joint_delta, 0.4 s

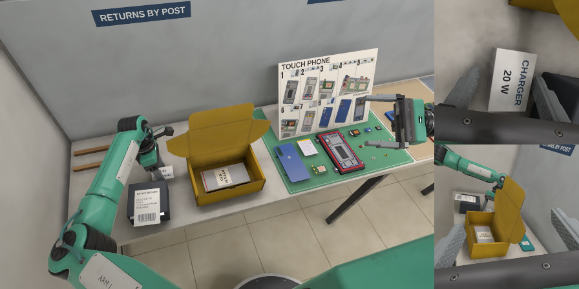R joints -2 32 17 131 -73 68 -69, 445 -228 1159, 36 93 -7, 85 -30 43, 110. L joints 50 40 -55 69 -101 94 -71, 619 323 845, -26 -24 -94, -97 7 25, 68. Torso joints 720. Base. Camera 133 290 1642, 56 -19 -81, -27 -96 4

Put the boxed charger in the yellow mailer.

L500500500500500500501494 B500500500
